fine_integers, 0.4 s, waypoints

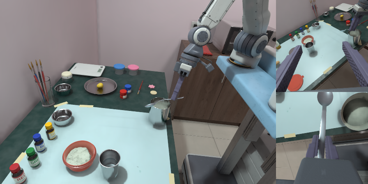R 617 48 204, 20 25 -95, -30 -91 -30, 12. L 452 358 419, 78 -50 -38, -57 -81 -11, 80. Camera 761 633 593, 1 -83 -55, -99 -6 9
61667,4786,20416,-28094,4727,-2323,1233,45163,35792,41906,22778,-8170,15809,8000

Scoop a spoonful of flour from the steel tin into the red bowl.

59080,1749,24002,-28029,8944,2920,3,45163,35784,41916,22789,-8170,15806,8000
